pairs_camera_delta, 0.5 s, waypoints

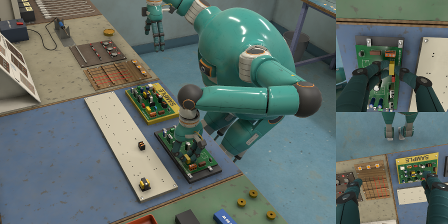R -59 -286 1385, -5 79 61, 37 59 -72, 126, tips 0 -75 146, 12 74 147, -12 74 147. L 60 140 1111, -1 77 64, -89 28 -35, 8, tips 0 12 146, 12 -13 146, -12 -12 147. Base. Camera 834, 5 -79 -61

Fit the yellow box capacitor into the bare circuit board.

L: position x=+0 y=+3 z=+3 grip=-8 thumb thumb_x=+0 thumb_y=-3 thumb_z=-1 index index_x=+0 index_y=+2 index_z=-1 middle middle_x=+0 middle_y=+2 middle_z=-1 | base forward=+0 left=+0 turn_left=+0.0
